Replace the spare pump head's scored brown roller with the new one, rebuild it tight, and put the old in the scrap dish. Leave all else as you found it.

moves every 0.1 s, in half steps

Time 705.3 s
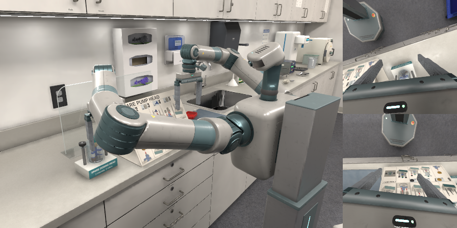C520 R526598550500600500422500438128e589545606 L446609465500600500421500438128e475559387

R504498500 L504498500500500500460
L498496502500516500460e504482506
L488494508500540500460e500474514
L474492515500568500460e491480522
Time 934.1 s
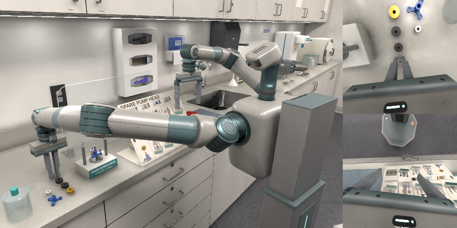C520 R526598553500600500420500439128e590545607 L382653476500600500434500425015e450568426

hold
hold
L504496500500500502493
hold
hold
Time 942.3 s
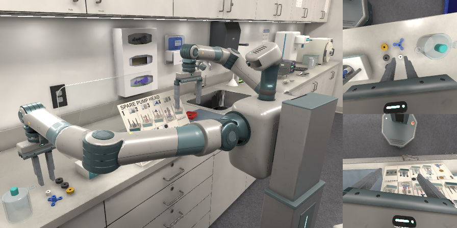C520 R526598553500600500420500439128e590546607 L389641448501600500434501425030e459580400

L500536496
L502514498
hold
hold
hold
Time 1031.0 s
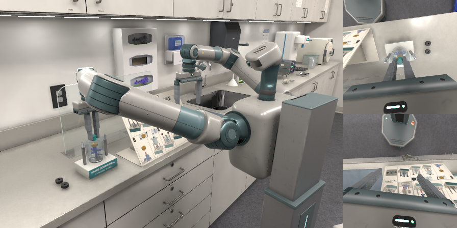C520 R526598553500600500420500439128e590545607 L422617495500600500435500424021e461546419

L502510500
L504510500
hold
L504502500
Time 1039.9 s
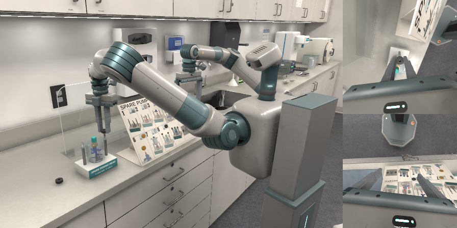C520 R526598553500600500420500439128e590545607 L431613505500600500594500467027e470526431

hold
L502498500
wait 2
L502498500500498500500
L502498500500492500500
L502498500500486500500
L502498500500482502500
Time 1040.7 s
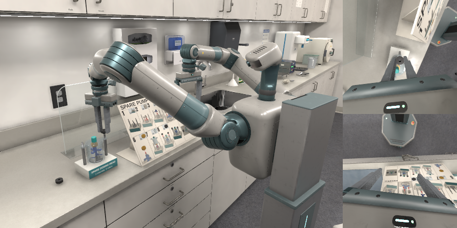C520 R526598553500600500420500439128e590545607 L430613505500600500595500469027e470526432

L502498500500480502500
L504498500500478502500
L504498500500476500500
L504498500500474500500
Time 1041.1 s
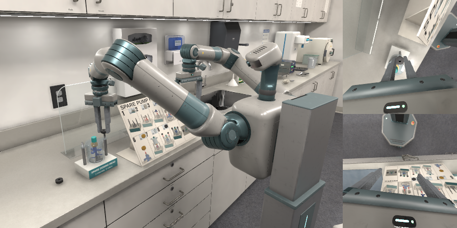C520 R526598553500600500420500439128e590545607 L430613505500600500598500481027e471524433

L502496500500476500500
L502498500500478500500
L502496500500482500500
L502498500500484500500
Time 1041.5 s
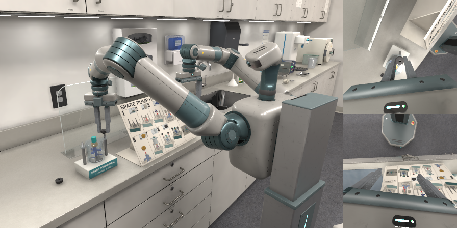C520 R526598553500600500420500439128e590545607 L430613505500600500600500493027e472523434

L504500500
L504504500
L504508500
L502510500
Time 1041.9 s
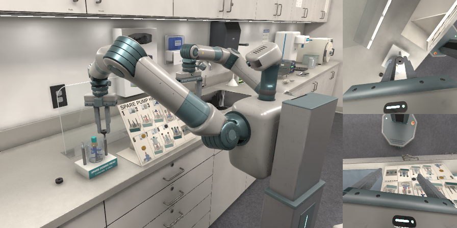C520 R526598553500600500420500439128e590545607 L430614505500600500600500498027e472523434

L502512500
L502512500
L502514500
L502514500
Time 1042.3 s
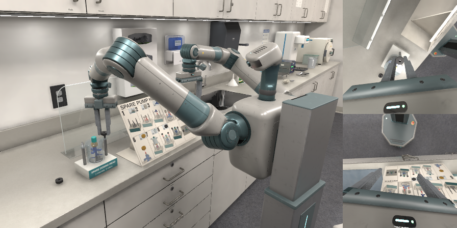C520 R526598553500600500420500439128e590545607 L430616505500600500600500498027e471523435

L502512500
hold
L502498500
hold
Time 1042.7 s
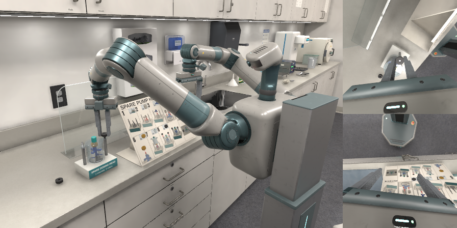C520 R526598553500600500420500439128e590545607 L430617505500600500600500498027e471524435

hold
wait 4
L502500498500506502500
L502500498500546502500
L502500498500590500500
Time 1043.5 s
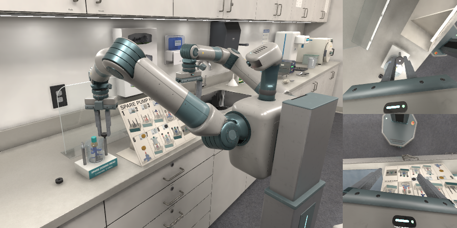C520 R526598553500600500420500439128e590545607 L430617505500600500600500493027e471524434

L502500500502628500500
L502500500502646500500
L502500500502652500500
L502500500502654500500
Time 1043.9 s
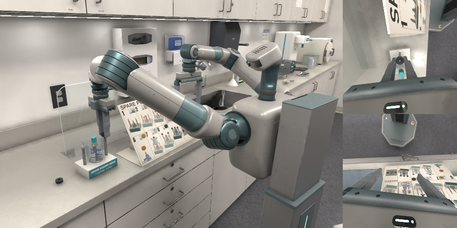C520 R526598553500600500420500439128e590545607 L430617505500600500570500429027e466532429

L502500500500654500500
L502500500500650500500
L502500500500624500500
L502500500502594500500
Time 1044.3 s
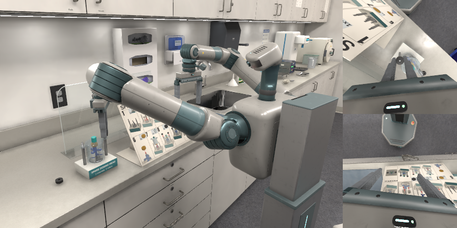C520 R526598552500600500420500439128e590545607 L430617505500600500499500400027e462540426

L502500500502570500500
L502500500500558500500
L502500500500554500500
L502500500500558500500
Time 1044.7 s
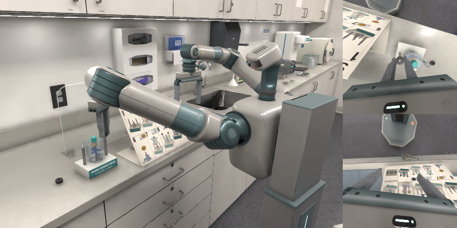C520 R526598553500600500420500439128e590545607 L430617505500600500467500405027e460543426

L502500500502582500500
L502500500500612500500
L502502500500636498500
L502502500500648498500
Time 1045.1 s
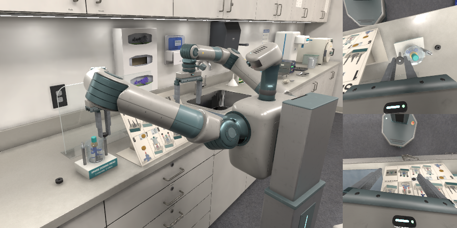C520 R526598553500600500420500439128e590545607 L430618505500600500429500430027e459546425

L502502502500654498500
L502502502502654498500
L502502502502656498500
L502502502502656498500e486532499
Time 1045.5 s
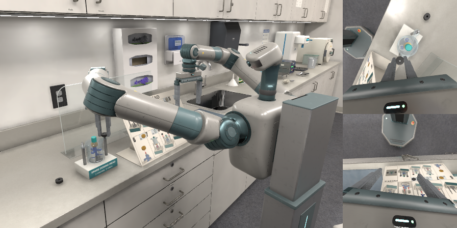C520 R526598552500600500420500439128e590545607 L430618505500600499400500503027e457550424

L502502502500656498500
L504502500500654498500
L504502500500654500500
L504502500500654500500
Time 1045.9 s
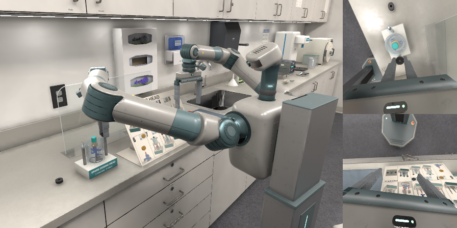C520 R526598553500600500420500439128e590545607 L430618505500600500443500583027e455554424

L504502500500656498500e488526503
L504502500500656498500
L504502500500656498500
L504502500500648500500
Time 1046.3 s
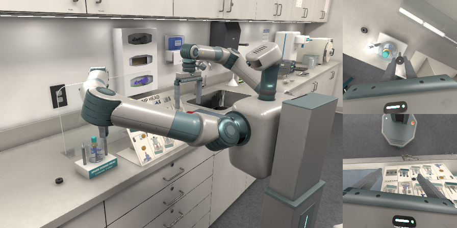C520 R526598553500600500420500439128e590545607 L430618505500600500523500597027e454557424

L504502500500608500500
L504502500500564500500
hold
hold
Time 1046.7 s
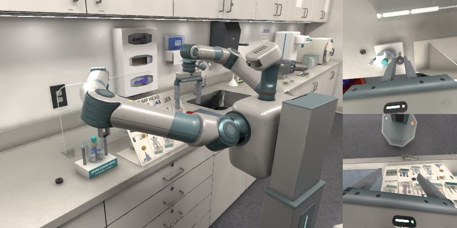C520 R526598553500600500420500439128e590545607 L430618505499600500565501576027e454558424

hold
hold
L502498500
hold
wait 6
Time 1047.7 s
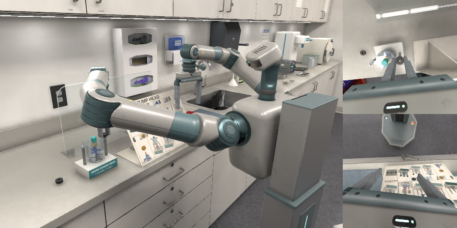C520 R526598553500600500420500439128e590545607 L430618505500600500566501575027e454558424

L502498500500500500510
hold
hold
L504498500500472500500
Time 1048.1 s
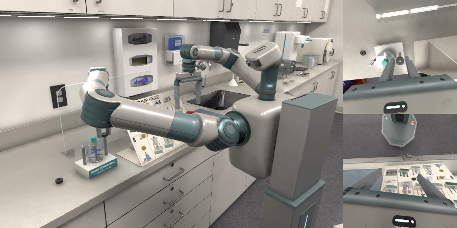C520 R526598553500600500420500439128e590545607 L430618505500600500566501575037e454558424

L506498498500426500500
L506500498500384500500
L506498500500360500500
L504498500500350500500e504486506
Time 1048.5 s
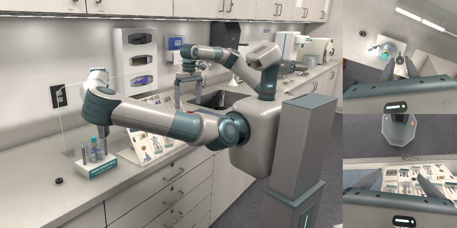C520 R526598553500600500420500439128e590545607 L430618505500600500513500599037e454556424

L502496500500348502500
L502498500500346502500
L504498500500346500500
L504496498500346500500
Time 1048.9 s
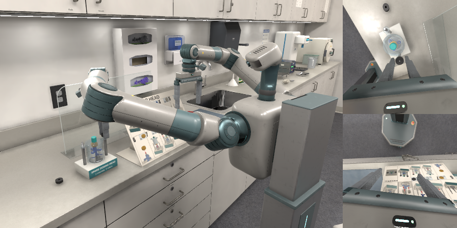C520 R526598553500600500420500439128e590545607 L430618505500600500444500583037e455553424

L504496498500346500500e506480508
L502496500498346500500
L504498500500346500500
L504498500500346500500
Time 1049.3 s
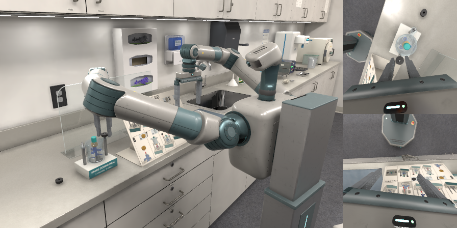C520 R526598553500600500420500439128e590545607 L430618505500600500400500503037e457550424

L504498500500346500500
L502496498500348500500e510472510
L502496500500348500500
L502496500500346500500
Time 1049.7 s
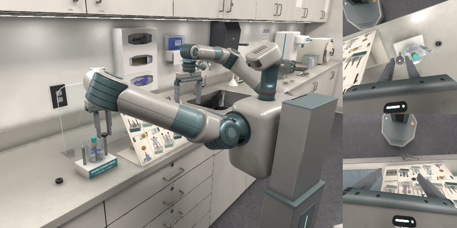C520 R526598553500600500420500439128e590545607 L430618505500600500423501436037e459545425

L502496500500346500500
L504496500500346500500
L504496498500346500500e517462517
L504496500500346500500
